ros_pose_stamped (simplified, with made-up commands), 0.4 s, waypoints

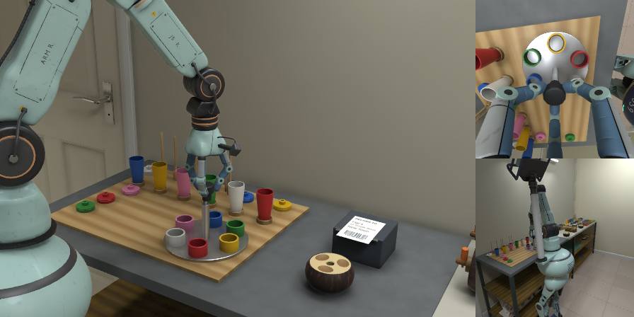R 374 -181 153, 2 0 -100, -81 59 -1, 29, tips 0 -23 145, 20 11 145, -19 11 145. Base. Camera -617 -914 683, 79 51 -35, 55 -84 1
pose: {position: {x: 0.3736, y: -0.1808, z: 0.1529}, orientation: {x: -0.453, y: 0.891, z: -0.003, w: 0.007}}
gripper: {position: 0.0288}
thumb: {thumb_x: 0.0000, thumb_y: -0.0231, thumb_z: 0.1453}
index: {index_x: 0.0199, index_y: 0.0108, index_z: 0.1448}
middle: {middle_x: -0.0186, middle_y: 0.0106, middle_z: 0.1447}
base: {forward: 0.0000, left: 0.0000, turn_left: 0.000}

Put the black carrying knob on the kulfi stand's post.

pose: {position: {x: 0.3732, y: -0.1798, z: 0.1506}, orientation: {x: -0.447, y: 0.895, z: 0.000, w: 0.004}}
gripper: {position: 0.0281}
thumb: {thumb_x: 0.0000, thumb_y: -0.0240, thumb_z: 0.1454}
index: {index_x: 0.0206, index_y: 0.0110, index_z: 0.1449}
middle: {middle_x: -0.0196, middle_y: 0.0109, middle_z: 0.1452}
base: {forward: -0.0001, left: 0.0000, turn_left: 0.000}
